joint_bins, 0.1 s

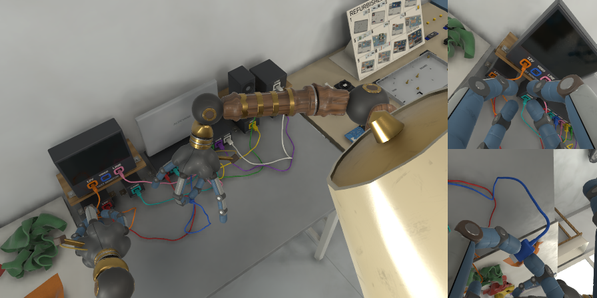R joints 31 77 -86 97 -78 76 127, 624 58 223, -23 46 -86, -38 77 52, 13, tips 0 -17 163, 116 0 177, 0 16 162, -116 0 177. L joints 87 41 -96 134 14 -62 -148, 710 296 243, 90 -8 -43, 42 -6 90, 25, tips 0 23 178, 22 0 179, 0 -22 179, -22 0 179. Torso joints 356. Base. Camera 86 239 1184, 52 -30 -80, -56 -83 -5

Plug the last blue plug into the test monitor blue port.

135 123 128 133 125 117 142 0 128 128 128 128 128 128 128 128 128 128 128 128 130 127 126 126 143 139 131 33 128 128 128 128 128 128 128 128 128 128 128 128 128 128 128 128
